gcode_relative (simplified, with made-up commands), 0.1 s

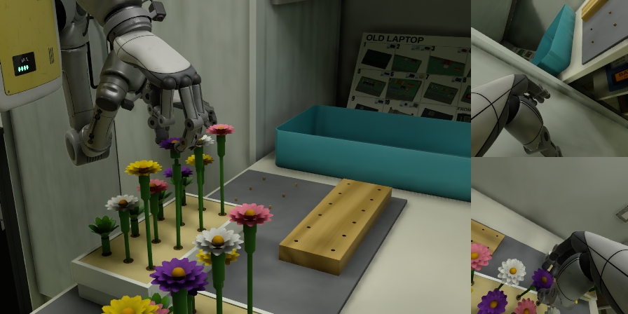R 546 -348 239, 0 0 -100, 87 -50 0, 31, tips 14 24 134, 26 72 136, 7 70 135, -11 45 64. L 396 206 70, 11 37 -92, -95 -24 -21, 104, tips 9 10 133, 25 -112 135, 6 -113 135, -11 -113 131. Base. Camera 769 -1013 459, -19 92 -34, 98 20 -1

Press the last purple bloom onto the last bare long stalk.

T1 G91 G1 X0.0 Y-0.2 Z-0.9 A0.0 B0.0 C0.0 S17.3
